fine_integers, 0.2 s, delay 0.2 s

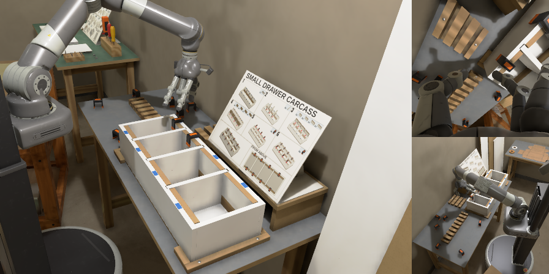R 593 -215 201, -7 -3 -100, -95 -32 8, 53, tips 0 -39 175, 30 125 157, 0 37 178, -30 125 157. Base. Camera -378 -1221 835, 64 58 -50, 69 -72 5
59346,-21532,20113,24962,-17976,-676,5271,0,-3919,17536,3034,12456,15712,0,3682,17772,-3034,12466,15702,0,0,0

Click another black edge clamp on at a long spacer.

65217,-13652,19327,27555,-14000,-422,5302,0,-3882,17521,3034,12384,15721,0,3657,17797,-3034,12476,15733,-8,-1,-1
